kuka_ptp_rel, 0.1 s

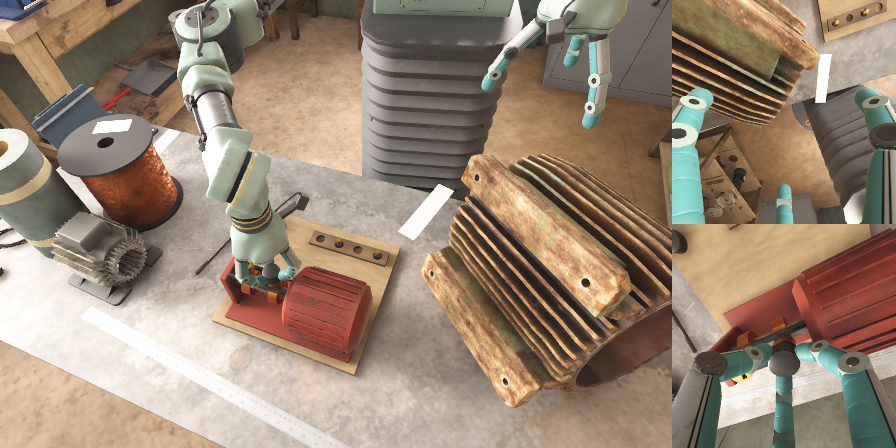R joints 82 30 -91 61 -124 98 158, 625 -255 160, 0 0 -100, 92 40 0, 24, tips 0 -21 146, 18 10 145, -17 10 146. L joints 113 36 -88 112 -108 120 -53, 417 147 418, 0 0 -100, 0 -100 0, 142, tips 0 82 147, 71 -41 147, -71 -41 147. Torso joints 342. Camera 964 -51 768, -59 -14 -79, -16 99 -5

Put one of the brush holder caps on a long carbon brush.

R: GRIP(10.0)
R: SET_thumb({thumb_x 0.0, thumb_y -2.7, thumb_z 1.9})
R: SET_index({index_x 4.5, index_y 3.2, index_z 3.8})
R: SET_middle({middle_x -5.0, middle_y 1.2, middle_z 2.4})
